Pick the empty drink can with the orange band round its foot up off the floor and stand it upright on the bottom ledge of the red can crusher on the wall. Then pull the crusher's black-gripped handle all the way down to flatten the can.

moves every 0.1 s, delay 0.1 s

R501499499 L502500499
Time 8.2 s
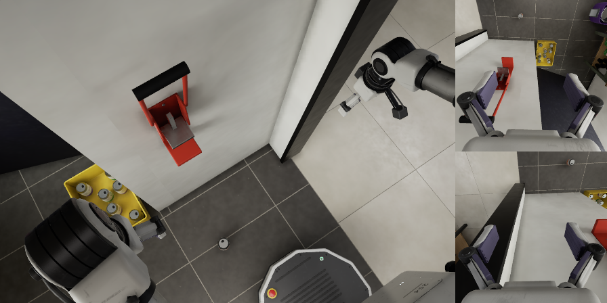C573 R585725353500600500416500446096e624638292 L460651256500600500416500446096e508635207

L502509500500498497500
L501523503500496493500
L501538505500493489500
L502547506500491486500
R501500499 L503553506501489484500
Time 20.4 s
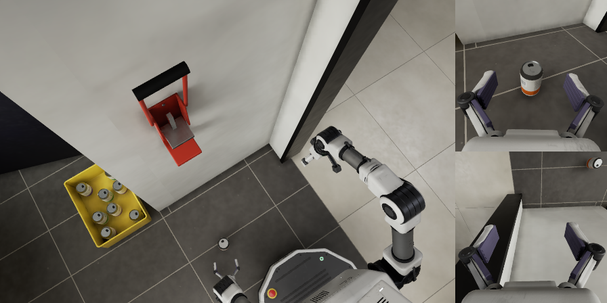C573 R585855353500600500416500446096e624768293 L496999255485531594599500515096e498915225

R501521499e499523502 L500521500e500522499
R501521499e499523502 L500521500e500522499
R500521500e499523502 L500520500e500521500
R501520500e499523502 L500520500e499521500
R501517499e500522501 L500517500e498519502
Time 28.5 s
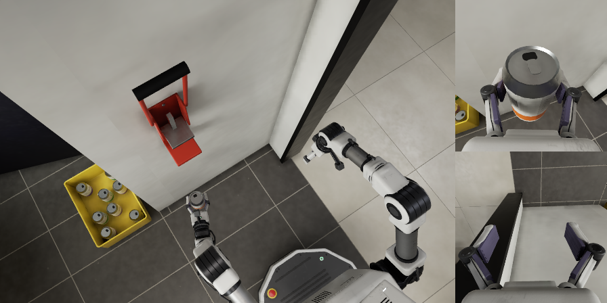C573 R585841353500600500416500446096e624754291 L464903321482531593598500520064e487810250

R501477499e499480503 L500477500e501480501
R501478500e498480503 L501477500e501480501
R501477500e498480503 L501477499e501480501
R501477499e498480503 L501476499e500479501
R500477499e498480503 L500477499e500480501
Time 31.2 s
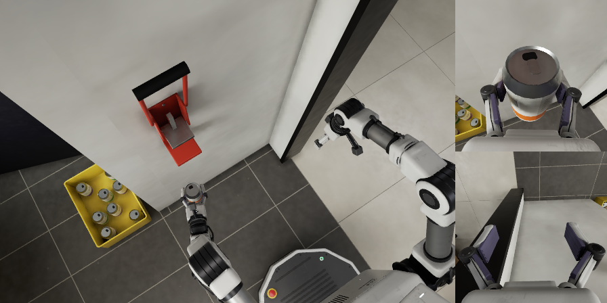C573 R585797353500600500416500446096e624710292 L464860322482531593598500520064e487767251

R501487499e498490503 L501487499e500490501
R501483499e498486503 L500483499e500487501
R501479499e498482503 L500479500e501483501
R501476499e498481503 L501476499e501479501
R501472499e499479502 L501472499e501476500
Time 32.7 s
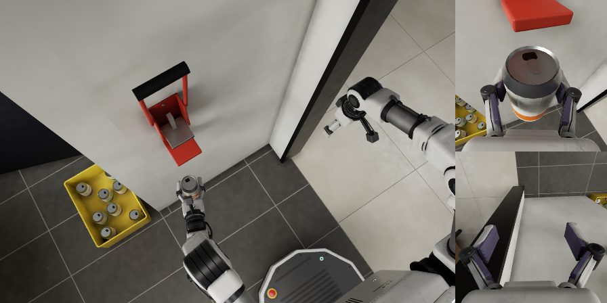C573 R585764353500600500416500446096e625678291 L464827322482531593598500520064e487733250

R500478499e498481503 L500478499e500482501
R500480499e497481504 L501479499e500483502
R501478499e498480504 L501477499e501481502
R501477499e498480503 L501477499e501480501
R501476499e498480503 L501476499e501479501
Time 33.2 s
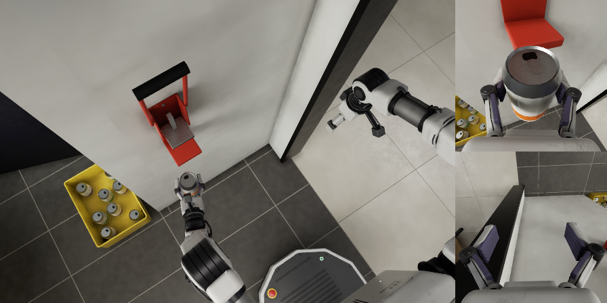C573 R585753353500600500416500446096e624667291 L464816322482531593598500520064e487722250

R501476499e498480503 L501475499e501479501
R501478499e498481504 L501478499e500481501
R501478499e498481504 L500478499e500482502
R501478499e498481504 L500477499e500481501
R501476499e498480503 L501475500e501479501
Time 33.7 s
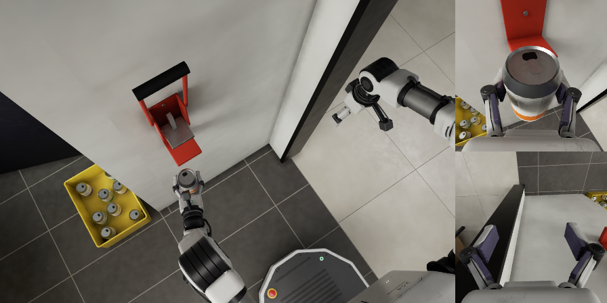C573 R585742353500600500416500446096e624655291 L464804321481531593598500520064e487711250

R501477499e498481503 L501477499e501480502
R501478499e498481504 L501478499e501482502
R501478499e498481504 L501478499e500481501
R501478499e498481504 L501477499e501481502
R501479499e498482504 L501479499e500482502
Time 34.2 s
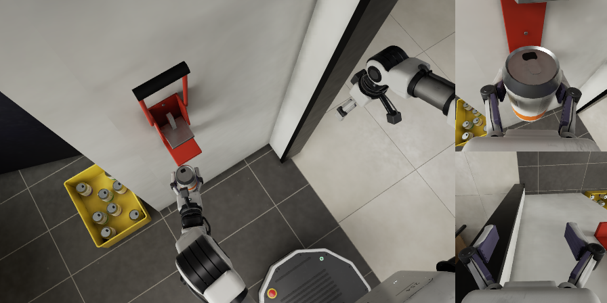C573 R585730353500600500416500446096e624644291 L464793322482531593598500520064e487699250

R501482499e497482505 L501481499e500485502
R501486499e497485505 L501486499e500489503
R501491499e497491504 L501490499
R501495499
hold
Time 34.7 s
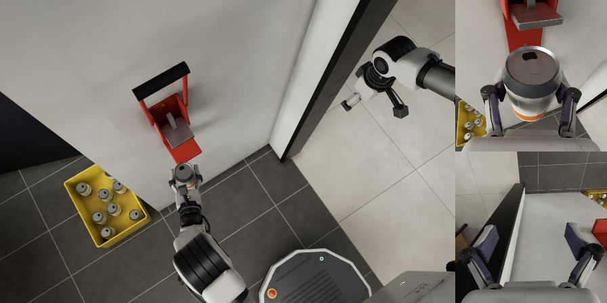C573 R585723353500600500416500446096e624636292 L464785321482531593598500520064e487693251

hold
hold
L499507510
L497516522
L495519534
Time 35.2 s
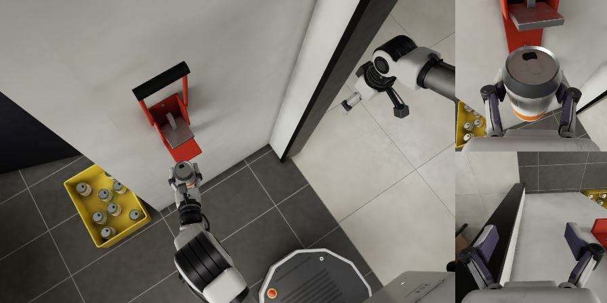C573 R585723353500600500416500446096e624636292 L464789326482531593598500519064e488697253

L493516542500499501500
L492511545
L492507544
L494505537
L496505528
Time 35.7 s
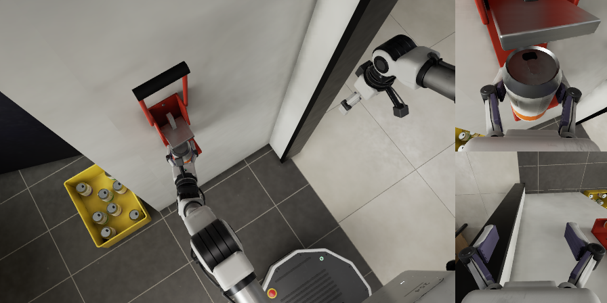C573 R585723353500600500416500446096e624636291 L459796348481531593598500520064e494713260

L497506517
L498506509
L500504503
hold
hold
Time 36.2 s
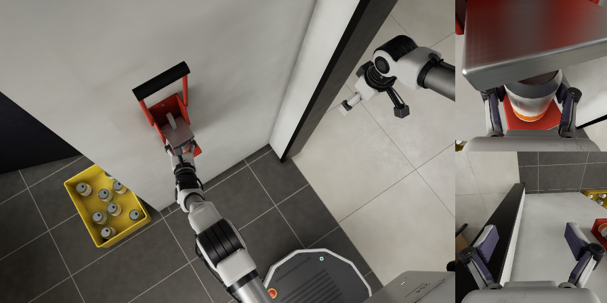C573 R585723353500600500416500446096e624636292 L458798354481531593598500520064e496719261

hold
L501499499
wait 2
L501499499
hold
R501499498
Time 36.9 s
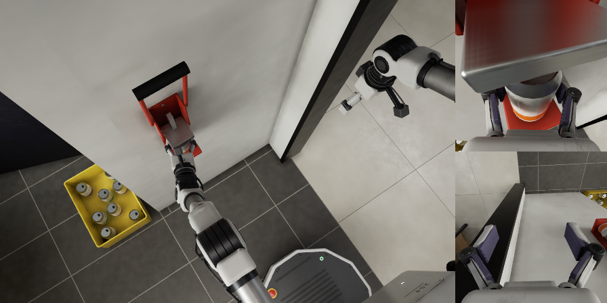C573 R585723353500600500416500446096e624636292 L458798354481531593598500520064e496719261

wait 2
L501499498500500500532
hold
L501498499
hold
L501498497
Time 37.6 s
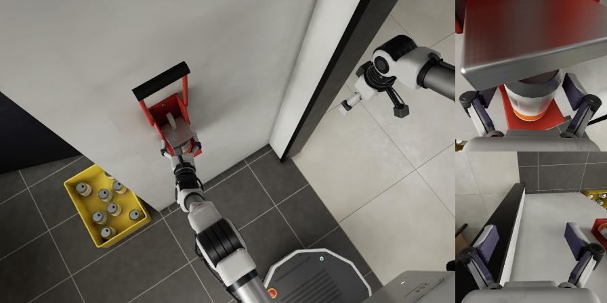C573 R585723353500600500416500446096e624636291 L458798354481531593598500520096e496719261

L503500489
L506501479
L508500467
L509494458
L509479458500504503500
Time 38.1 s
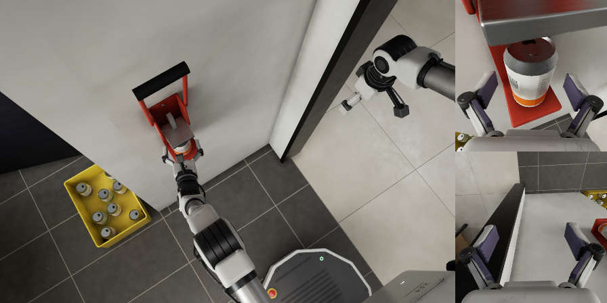C573 R585723353500600500416500446096e624636291 L460798344480531593598500520096e493711259

L509465464499509505500
L507455472499512507500
L507450478499514508500
L507446483499515508500
L507445486499514508500
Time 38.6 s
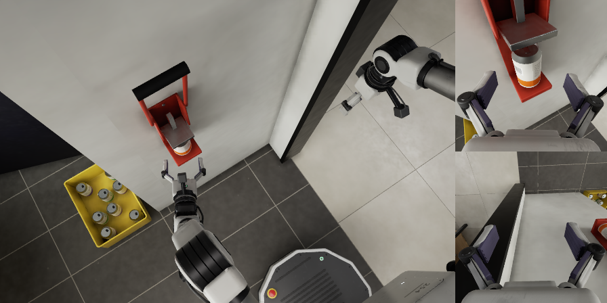C573 R585723353500600500416500446096e624636291 L464778328493531595599512504096e486687248

L507444488499514509500
L508445490499514509500
L508444491500513509500
L508444492500513509500
L508444492500512510500
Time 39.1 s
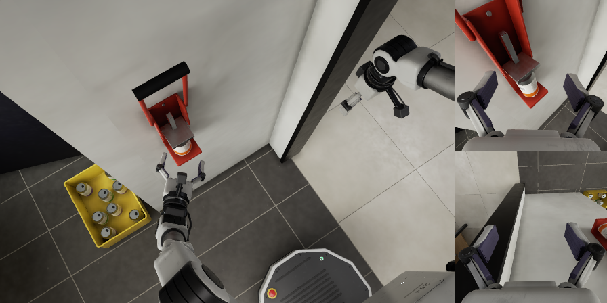C573 R585723353500600500416500446096e624636292 L468750323510532594594527481096e485665232

L508444493501512510500
L508444493501511511500
L508444494501511511500
L508444494501511511500
L508445495501511511500
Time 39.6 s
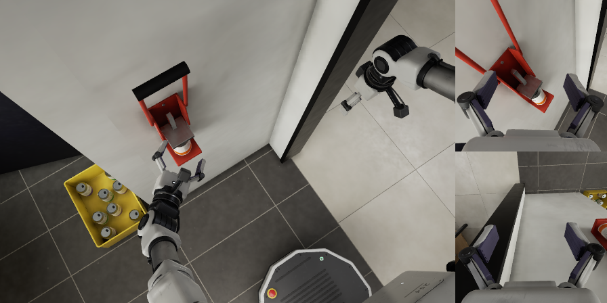C573 R585723353500600500416500446096e624636292 L471722319522535591582544463096e491649218

L508445496500510512500
L507445498500509512500
L506444500501510513500
L504446503500510513500
L500447509499509513500
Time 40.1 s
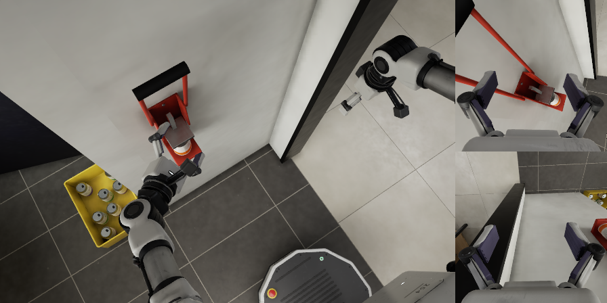C573 R585723353500600500416500446096e624636292 L474693318530540587562560451096e500640211

L496451515498509513500
L492461520498507512500
L490472522498505509500
L491482520498504507500
L494490514499502505500
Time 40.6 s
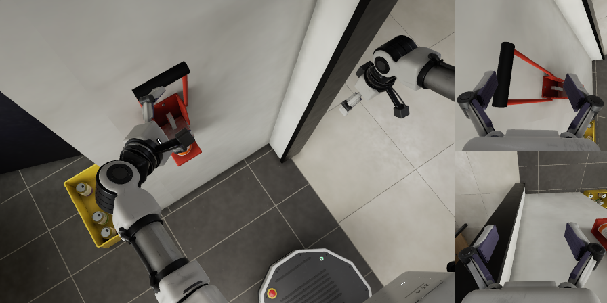C573 R585723353500600500416500446096e624636292 L470673328532551580542568440096e502644222

L498495507500501502500
hold
hold
hold
hold
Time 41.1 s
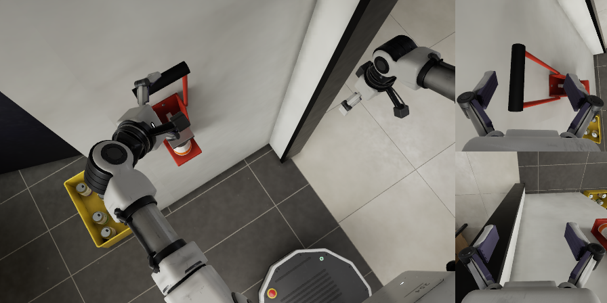C573 R585723353500600500416500446096e624636291 L469671330531552579539569439096e502645225

hold
hold
L502499499
hold
hold
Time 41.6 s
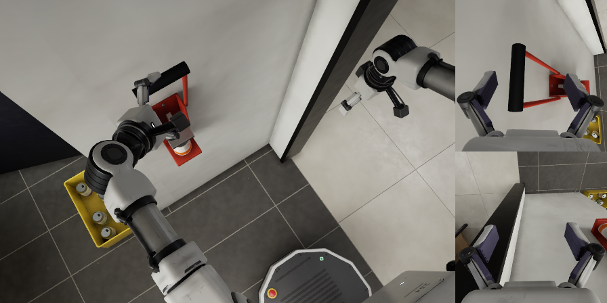C573 R585723353500600500416500446096e624636291 L469671331531552579539569439096e502645225

hold
L500500500
L495503507
L490507516
L486510522
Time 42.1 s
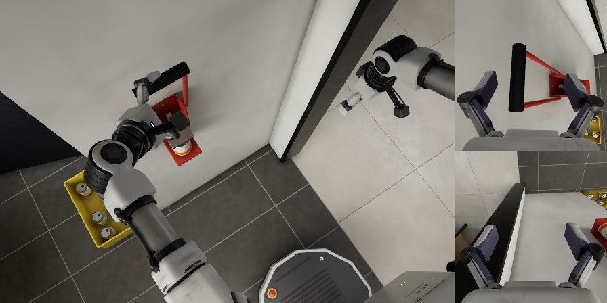C573 R585723353500600500416500446096e624636292 L468672333531552579539569439096e500649229

L485512523501500500485
L487511519
L492508513501500500500
L497503505
hold
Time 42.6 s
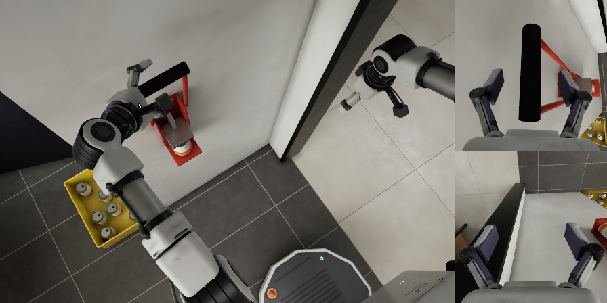C573 R584723353500600500416500446096e624636291 L461677343532552579539569439081e494664240

hold
L503500498500500500460
L502500499500500500460
L501501499500500500460
L501500498500500500460
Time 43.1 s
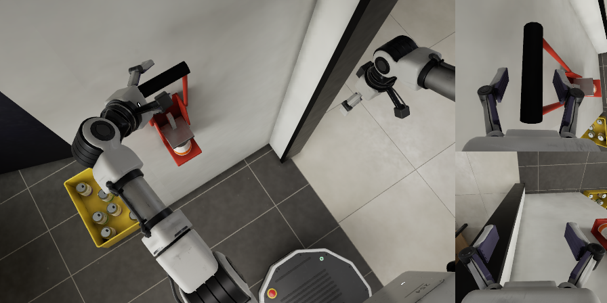C573 R585723353500600500416500446096e624636291 L461677343532552579539569439044e494665241

L502500497500500500461
hold
hold
L504498495501500501500
L506499492502500501500
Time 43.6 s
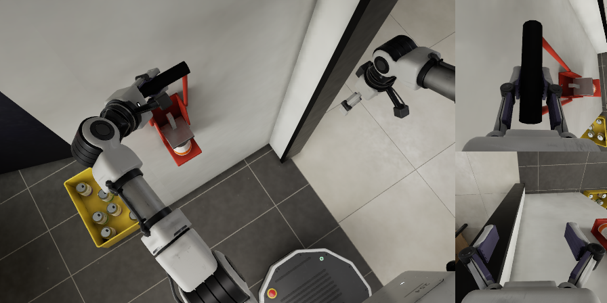C573 R585723353500600500416500446096e624636291 L461678343532552579539569439026e494664240

L509500487503500501500
L512502481503500502500
L516505476503500502500
L519508472503501502500
L521511469503501502500
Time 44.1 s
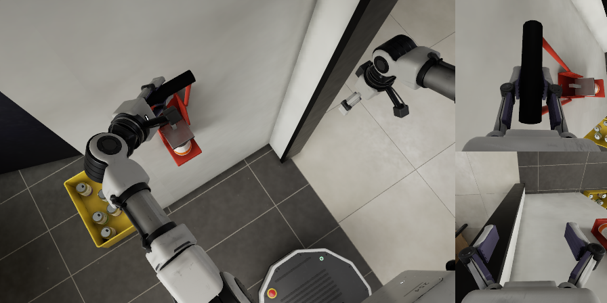C573 R585723353500600500416500446096e624636291 L465680336529547583536575445026e500648227

L522514467504502502500
L522519465505502502500
L522522465505502503500
L520522469504501503500
L517520474503501502500
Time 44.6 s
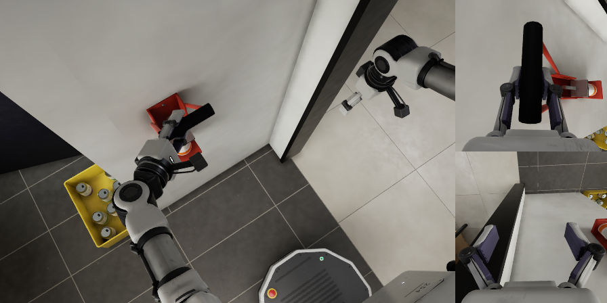C573 R585723353500600500416500446096e624636292 L476688320528539588530583454027e502638210

L513518479502501502500
L510515484501501501500
L509513487501501501500
L508512488501501501500
L509515486501501501500
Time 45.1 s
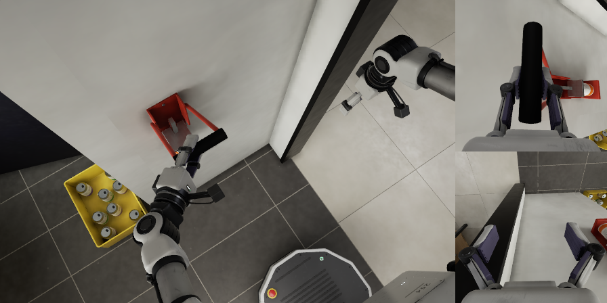C573 R585723353500600500416500446096e624636292 L480695313527535590527587459026e501636203

L508514486502500501500
L507514487502501501500
L508517486502501502500
L510522484503501502500
L510526483503501502500
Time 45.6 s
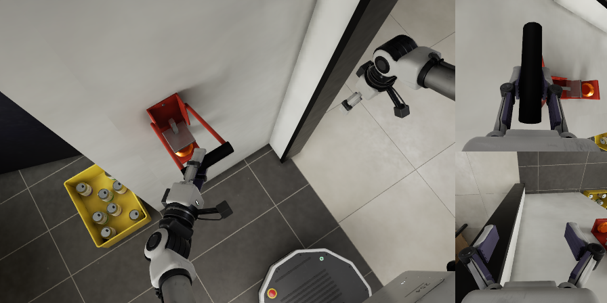C573 R585723353500600500416500446096e624636292 L485704306526530592523591464026e497638200

L511530482504501503500
L510532483505501503500
L510535484505501503500
L509538485506501504500
L508543486507500505500
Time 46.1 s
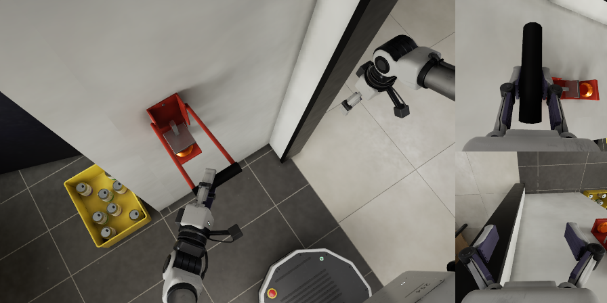C573 R585723353500600500416500446096e624636292 L490720298525521595516595475027e486647201

L508548487508500505500
L506553489509500506500
L504556492510500507500
L502559496511500508500
L499559500512500508500
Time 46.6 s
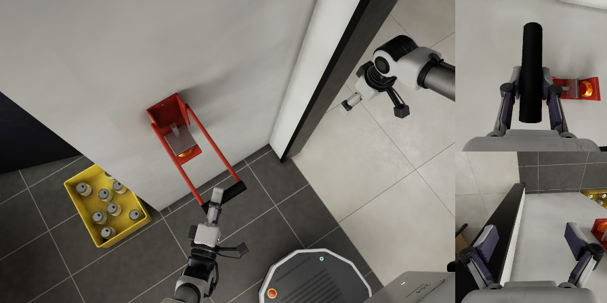C573 R585723353500600500416500446096e624636292 L493745293523505597504600494027e473671219

L496559505512500508500
L494558508512500508500
L492554511512500508500
L491549513511499507500
L491539512508499506500
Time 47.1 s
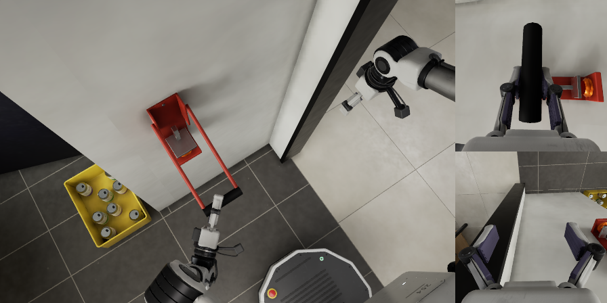C573 R585723353500600500416500446096e624636292 L490773297524484596488597519027e475707242

L493529510505500504500
L494520507503500503500
L496514505502500502500
L497511504501500501500
L497510503501500501500
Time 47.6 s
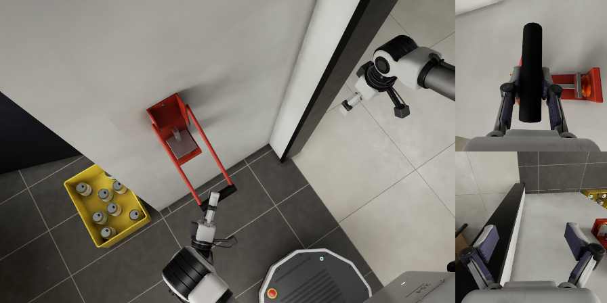C573 R585723353500600500416500446096e624636292 L487785302524475594481594530027e478720246

L497509503
hold
hold
hold
L501498497496500498500
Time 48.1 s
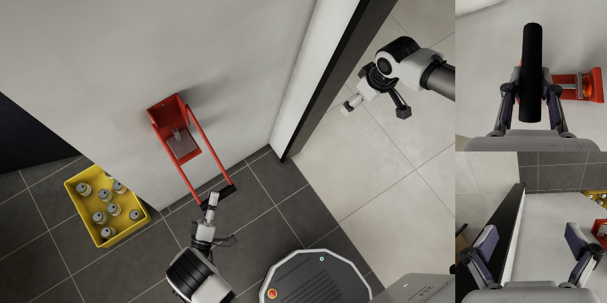C573 R586723352500600500416500446096e624637292 L487785302524474594481593530027e478721246

L505484491492500496500
L509466485488501493500
L511452482486501491500
L510444484487500491500
L507442488488500491500
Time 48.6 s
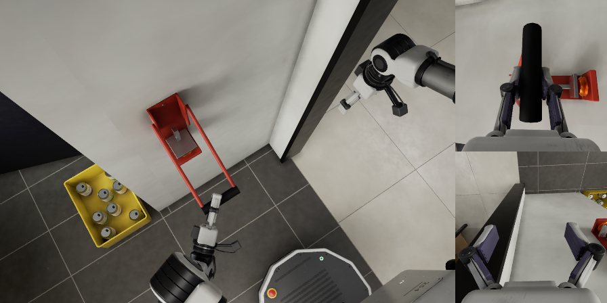C573 R585723353500600500416500446096e624636291 L491771296523491597491599512027e472693235

L504443492488501491500
L502443496488502491500
L499442500489501492500
L497442503489501493500
L495445507490501493500
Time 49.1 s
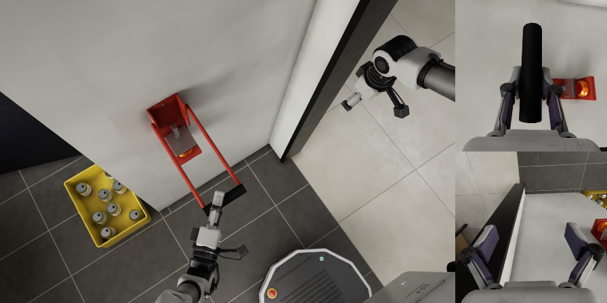C573 R585723353500600500416500446096e624636292 L493742293523510597507599488027e477660210

L493448509491500493500
L492453511492500495500
L491457512493500496500
L491461513494500496500
L490463514495500496500
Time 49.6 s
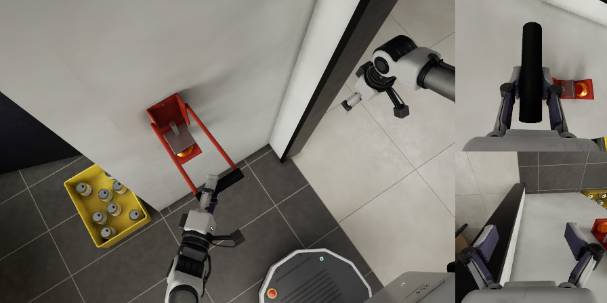C573 R585723353500600500416500446096e624637292 L489718299526525593519593470027e491642199

L490466515496500497500
L489467516496499498500
L489469517496499498500
L488469519496499497500
L487470520496500497500
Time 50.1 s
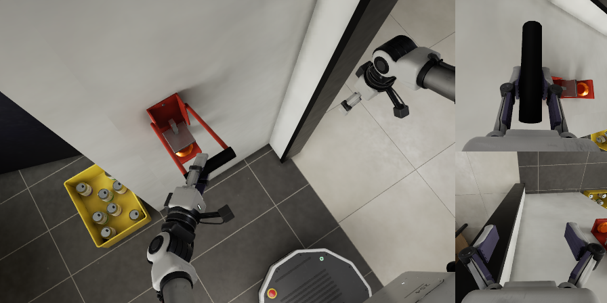C573 R585723353500600500416500446096e624636292 L484702307527534590525588459027e500637202

L486471522496500498500
L485471524496499498500
L484472525496499497500
L483473528495499497500
L481474530495499497500
